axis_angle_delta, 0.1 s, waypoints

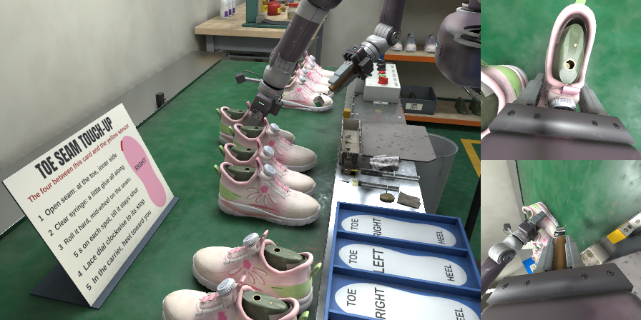R 411 -231 128, 50 63 -60, -37 -47 -80, 22. L 586 0 36, 37 5 -93, 11 -99 -1, 65. Base. Camera 149 1017 512, 38 -80 -46, -91 -42 0

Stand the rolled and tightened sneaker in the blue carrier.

right position: 0.0 -0.1 0.0; rotation: 0.70 -0.71 -0.01 0.1; gripper: 1.2
left position: 0.0 0.0 7.0; rotation: -0.38 -0.92 0.01 0.4; gripper: 5.5
base: 0.0 0.0 0.0
